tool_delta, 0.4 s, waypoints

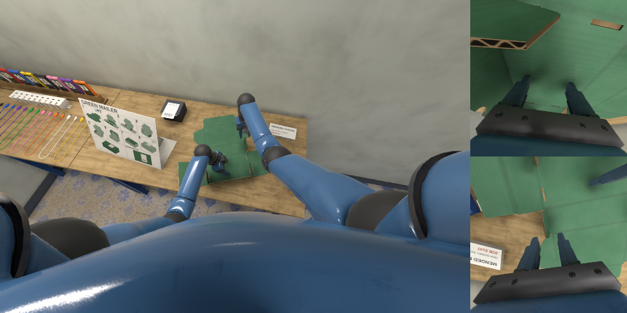R 53 781 518, 2 99 -11, -98 0 -19, 36. L -48 860 360, 41 91 7, -17 0 98, 71. Base. Camera 879, 0 90 44, 100 0 0

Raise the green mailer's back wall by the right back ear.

R498500529500500500488 L503500510500500500501 B500500500
